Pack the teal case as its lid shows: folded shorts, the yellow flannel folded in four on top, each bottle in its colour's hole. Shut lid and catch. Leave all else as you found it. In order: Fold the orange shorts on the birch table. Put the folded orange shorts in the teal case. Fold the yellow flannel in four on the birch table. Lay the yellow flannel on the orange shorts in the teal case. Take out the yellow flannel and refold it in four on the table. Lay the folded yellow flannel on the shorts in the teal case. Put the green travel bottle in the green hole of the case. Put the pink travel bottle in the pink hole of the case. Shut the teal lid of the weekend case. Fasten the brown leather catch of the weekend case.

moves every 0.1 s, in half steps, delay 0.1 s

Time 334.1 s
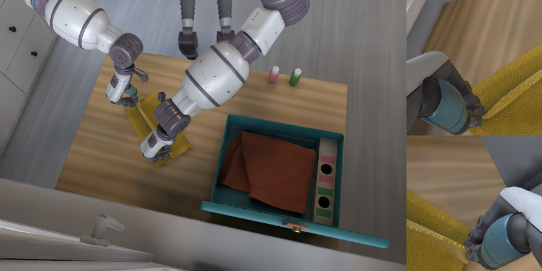C568 R421764387522597513416525451000t520550653i531563655m508558653e342664454 L454763339523597513584474548000t519452654i530439654m505437654e546662410

hold
hold
hold
hold
R499500498501500497500 L495502496501500497500
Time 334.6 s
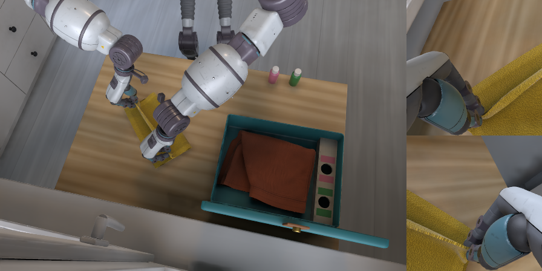C568 R421764387522597513416525451000t520550653i531563655m508558653e342665454 L453764339523597512584474548000t519452654i530439654m505437654e545663410

R495500496e497496504 L489502492
R490502494503500496500e497494504 L480502488503498496500
R486504494504500495500 L474502484504498495500
R485508492505500493500 L469506484505500493500
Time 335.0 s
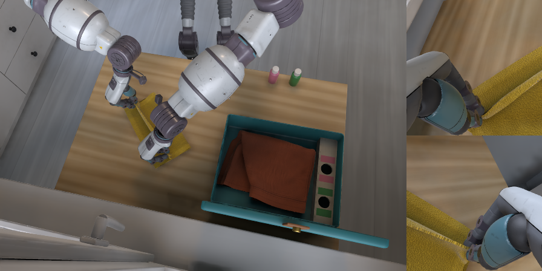C568 R420765387523596513417527451000t520550653i531563655m508558653e342664455 L452764338524596513583473548000t519452654i530439654m505437654e542664410

R485510492504500491500 L471508483504500491500
R487512493503500492500 L478512489503500492500e451532505
R494510496502500495500 L486512494502500495500e469530505
R497506499 L494506496
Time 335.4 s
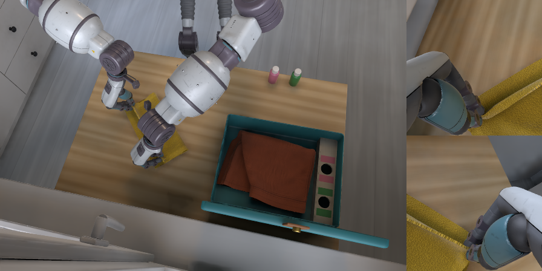C568 R417767385529594517418533453000t520550653i531563655m508558653e340665457 L446766335529594517581467548000t519452654i530439654m505437654e530670411

hold
R500500500
hold
hold
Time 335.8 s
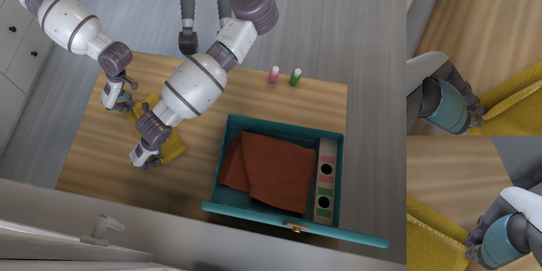C568 R417767385529594517419534453000t520550653i531563655m508558653e340665457 L445767334529594518581466547000t519452654i530439654m505437654e528672411

R494502496 L499502498498500501500
R491502496498500505500t505535484 L498502496497500504500e511512499
R491502496497500511500t504527489i497482492m499496497 L496502497494502510500t505472488i499516492m501507495e528512497
R495502496493500513500t502513496i498492497m499501500 L499502498491502514500t503485495i499505497m501502498
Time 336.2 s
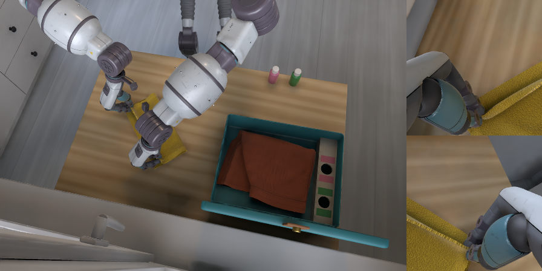C568 R416768385527595516418532452000t520550653i531563655m508558653e340665457 L445767334528595516582468548000t519452654i530439654m505437654e529673411

R498500496493500513500t502499499i500506500m499510501 L501500497493500513500t503499499i501494500m501495500
R501500502494500510500t503501500i503500499m499506501 L503500501497500511500t505498500i503497500m501498500
R499500503495500507500t503498500i501503498m499509501 L501500502496500509500t505501500i502494500m501496500
R499502503496500506500t503499500i501500498m499503501 L501500502495500507500
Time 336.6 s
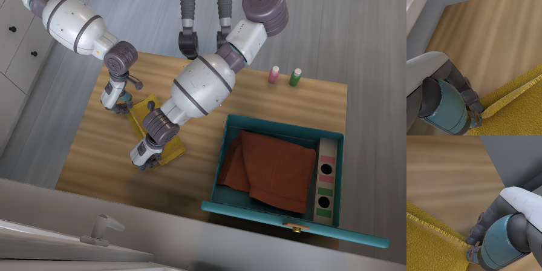C568 R415768384520597512416523451000t520549653i530568655m506565654e341665455 L445767334520597512584477548000t520452653i529434655m506433655e536674410

R501500502496500506500t502495500i501504498m500506501 L500500500496500506500t503504500i502493500m500494500
R503500501496500506500t502497500i500502499m500502501 L500500500496500506500t500502500i500497500m500499500
R502500499496500506500t501494500i500505499m500505500 L501502502496500506500t499504500i499496500m500497500
R503500501497500508500t499497500i499502501m500503500 L503500501496500506500i499500500m500499500
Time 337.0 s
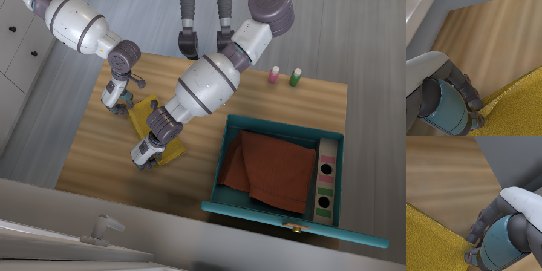C568 R415768384516598509415518450005t523545653i531571653m506570655e342665454 L444767334516598509585482549006t523454653i531428654m506429655e540674410

R503500501496500509500t499495500i499505501m500506500 L503500501497500508500t499505500i500496500m500495500
R503500501495500507500t499498500i499502501m500503500 L501500502497500508500t499501500i500499500m500499500
R503500501496500506500t499495500i500505501m500506500e510494488 L503500501495500507500t500504500i500496500m500496500
R501498502496500506500t500499500i500501501m500502500 L504498503495500507500t500501500i500499500m500499500
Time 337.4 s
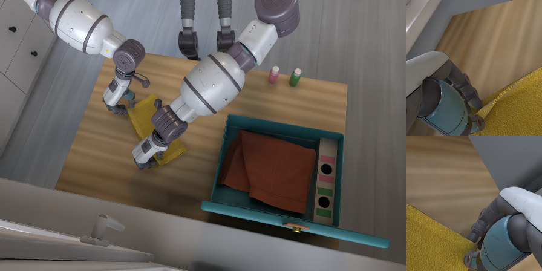C568 R415768384511599506414512450014t522541653i530575654m506575655e344666452 L444767334511599506586487550012t521458653i530425654m506426654e544674410

R501498502496500506500t500496500i500504500m500504500 L504498503496500506500t500505500i500496500m500495500
R504498503496500506500t500499500i500501500m500501500 L502498504496500506500t500501500i500499500m500499500
R503500501496500506500t500495500i500504500m500504500 L502500499498500505500t500504500i500496500m500496500
Rt500493500i500507500m500507500 L502500499498500505500t500506500i500494500m500494500
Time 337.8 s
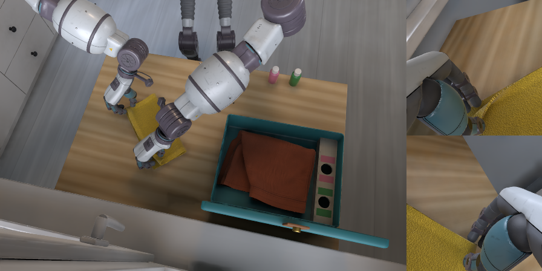C568 R415767384506600504414507450021t521538653i530579655m506579655e345665451 L445767334507600503586493550018t521461653i530423654m506422654e549674410

Rt500490500i500510500m500510500 Lt500510500i500491500m500491500
R500500500t500491500i500509500m500509500 Lt500511500i500490500m500490500
hold
Lm500496500
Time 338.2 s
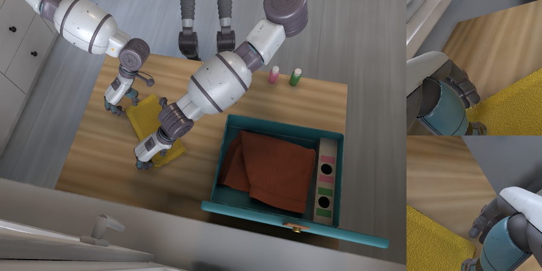C568 R415768384505600503414506450041t521528653i530589655m506589655e346665450 L445767334505600503586495550038t521472653i530413654m506413654e550675411

hold
hold
R501484502499494503500t500499500m500501500 L502484504i500499500m500499500e507480501
R502466504499486503500i500501500 L505468509t500501500e516468501
R503452505497476504500t500499500 L509452513499496503500i500498500m500499500e530460501
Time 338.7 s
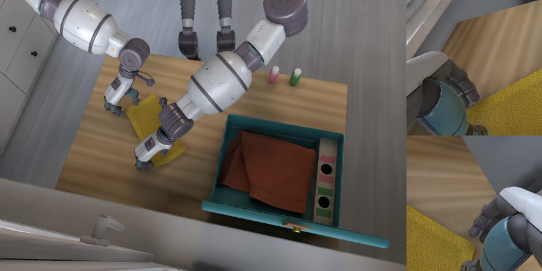C568 R415768384505600503414506450044t521526653i530590655m506590655e346665450 L445767334505600503586495550043t521474653i530410654m506410655e551674411

R502454508496468502500t500499500 L509452522500492504500t500501500i500499500m500499500e538456503
R501464506495464503500 L509460527501486506500e538452503
R497478504496462500500 L507472532502482508500e536452504
R495488503496462500500 L508484537505478509500e535454507
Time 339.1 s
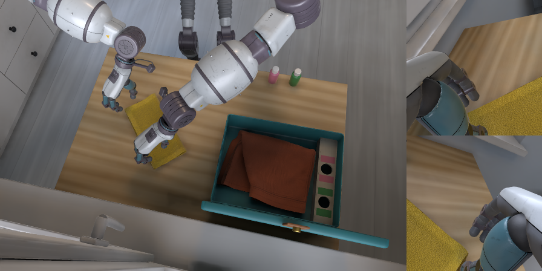C568 R416758385502600501427502432045t521525653i530591655m506591655e341660456 L447757338502600502584497555045t521475653i530409654m506409655e557665411

R493490504496460500500 L508484541505478509500e528450506
R493490504496460500500 L507484544505478509500
R493492504496462500500 L504490547505478509500
R493492504496462500500 L504492547504476507500
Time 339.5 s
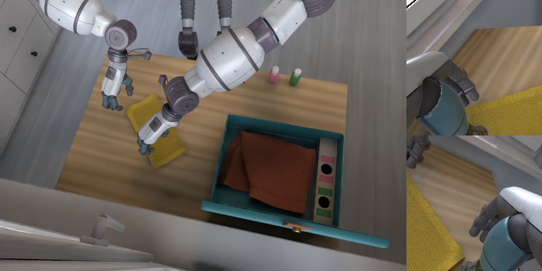C568 R415756386501600499445500416046t521525653i530591655m506591655e335659465 L448754345496600504575500566046t521475653i530409654m506409655e563655412

R493496504496462500500 L504494547504476507500e524474508
R495498503495462498500 L503498550504478507500e526488507
R496500502495462498500 L505500549504476507500e532510506
R498500501496462497500e479498542 L504502552504472507500e532522506
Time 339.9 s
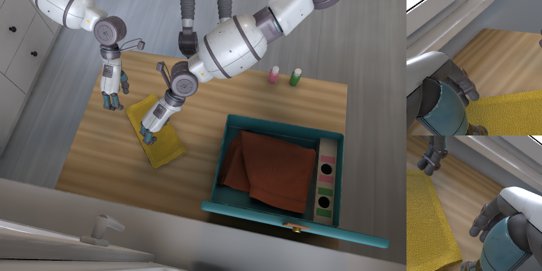C568 R414754386502600497473497404046t521525653i530591655m506591655e329659474 L448752356489599505562503578046t521475653i530409654m506409655e568650413

R499500498496462497500 L499502555502470508500e530532505
R501498497498462496500e483504540 L494500555500468509500e527538504
R500504500498460496500 L493506560500466509500e514546502
R499502498498460496500e487512531 L491504561498466510500e507542501
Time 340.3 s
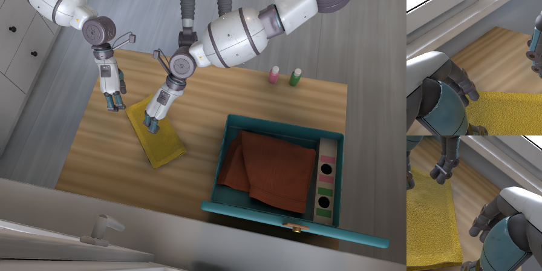C568 R414754386504600495500495400046t521525653i530591655m506591655e326660482 L448752366483598502544506590046t521475653i530409654m506409655e574657415

R501504497498462496500 L486502561497468508500
R504506498498462496500 L485506562499468507500
R504502495498462496500 L483506558499466507500e477540494
R503504496498462496500e497502508 L483508554500466509500e470538493
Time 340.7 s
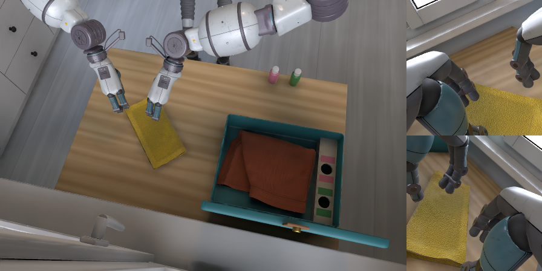C568 R414755386507600495528494404046t521525653i530591655m506591655e324661487 L446752378476597496521509597046t521475653i530409654m506409655e575665415

R503504496496462497500 L481510550499466507500e460534491
R503510496498468496500e500512500 L479514547498466505500
R504514495498476496500 L477520543497464504500
R505524497499480498500 L477532539496462502500
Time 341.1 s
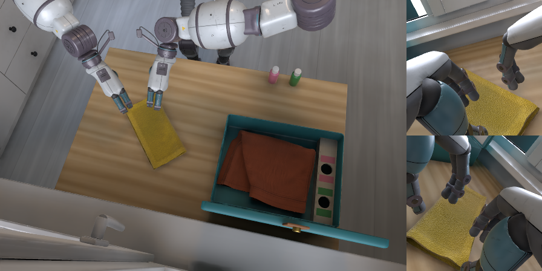C568 R415756385510599496551491415046t521525653i530591655m506591655e324661487 L442754388472595489496511599046t521475653i530409654m506409655e568673413

R507524496497482499500 L476538532496462500500e419556496
R506524495499484498500 L478538527497468499500e429546498
R503518496499488498500 L483528520498476501500e446534501
R501510497 L492518511
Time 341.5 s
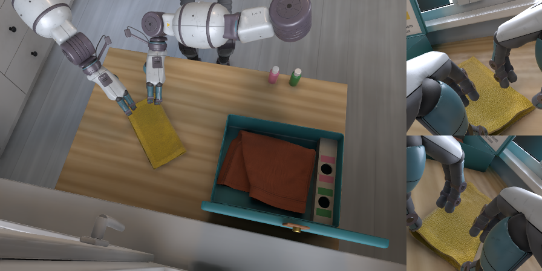C568 R417761384512599496562489422046t521525653i530591655m506591655e325662484 L438760395474594479471513595046t521475653i530409654m506409655e554684412

R502502499 L497506504499496498500
hold
hold
R501506502 L498508501
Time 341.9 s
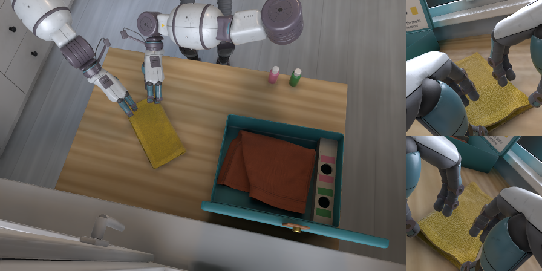C568 R417762384512599496564489424046t521525653i530591655m506591655e325662483 L437762396476594477466514593046t521475653i530409654m506409655e550686412

R501516502 L498516501
R503526501 L500524500
R503530501501498502500 L500528500
R503528501 L500526500
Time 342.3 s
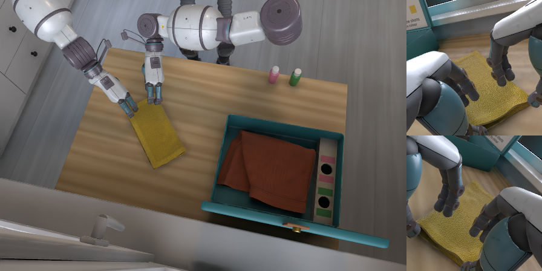C568 R417764384512599496564489424046t521525653i530591655m506591655e326663482 L437764396476594477466514593046t521475653i530409654m506409655e550688413

R502522499 L500520500e496508502
L500510500e497500499
R501504502
hold
